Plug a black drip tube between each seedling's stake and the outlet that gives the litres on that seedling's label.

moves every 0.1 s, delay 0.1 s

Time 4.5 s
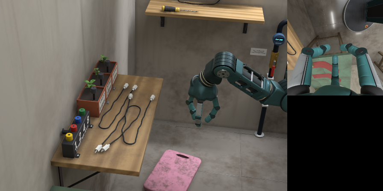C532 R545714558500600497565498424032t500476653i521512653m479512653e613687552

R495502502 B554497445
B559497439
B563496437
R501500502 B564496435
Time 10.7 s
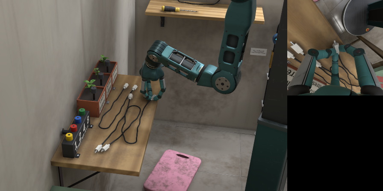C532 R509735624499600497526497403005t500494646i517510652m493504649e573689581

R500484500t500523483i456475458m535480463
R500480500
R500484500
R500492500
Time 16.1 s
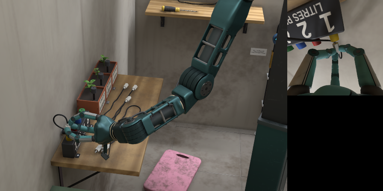C532 R442712540403504525480429433004t500494646i516510652m494503649e543678553

R501511501
R500512502500500499500
R499514502
R500517502
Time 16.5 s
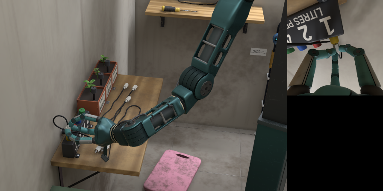C532 R442713539403502525481428434004t500495646i517510652m494503649e542677552

R500519502
R499519502
hold
R499519502
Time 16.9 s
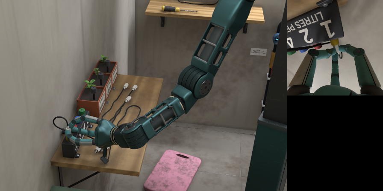C532 R442715539403500525482427434004t500495647i517510652m494503649e540676551

hold
R499517502
R499510503
R499502503
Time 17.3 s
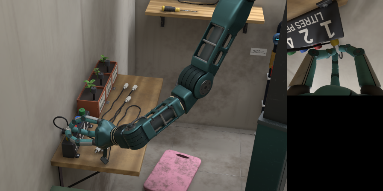C532 R442715539403501525482427434004t500494647i517510652m494503649e541677552

R499501503
hold
hold
R499500502
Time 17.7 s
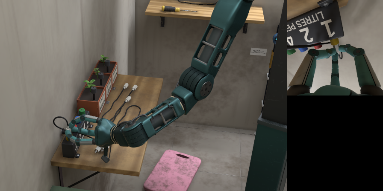C532 R442714539403504525480428433004t500494647i517510652m494503649e542678553

R499499502t500523482
R499498502
R499497502
hold
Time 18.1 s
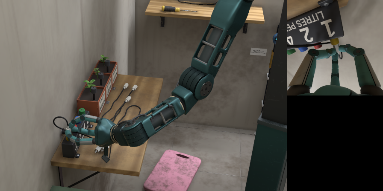C532 R442714539403504525480428433004t500494647i517510652m494503649e543678553

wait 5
R499497502
hold
hold
hold
R499498502t500512492i474485483m520489484
R499499502t500501500i499500500m501500500
R499500502t500499500i501500500m499500500
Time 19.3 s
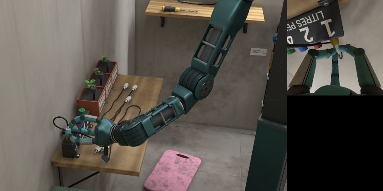C532 R442714539403504525480428433005t500494647i517510653m494504649e543678553

Rt500498500m499501500
Rt500498499i501500499m499501499
R500500501t500497500i501501499m499501499
R505497500t500491503i505503500m491505502
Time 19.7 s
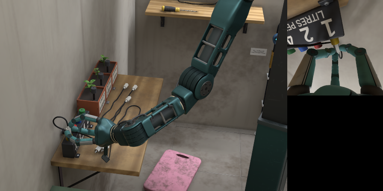C532 R442714539403504525480428433011t500491647i520511652m492505649e543678553

R512492500t500488504m490506502
R523484501501498497500t500489504i503502500m490506503
R532477504502496494500t500492503i499500500
R533477510503494490500i498499500m496502501
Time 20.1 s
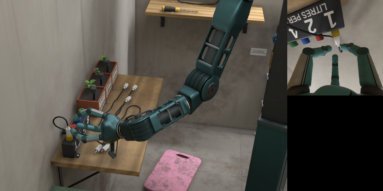C532 R451708540403509522478430432030t500479651i523513652m481511652e552683559

R529481515504492487500t500497501
R526484520505491486500
R524486524505491486500
R522489527505491486500
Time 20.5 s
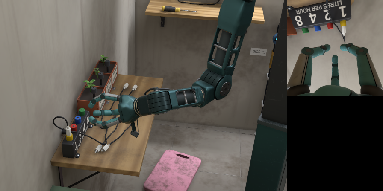C532 R463701548405528511474441424032t500476652i522513652m479512652e563688570

R521491530505491485500
R520492534505491485500
R519494536505491485500
R518497538506491485500
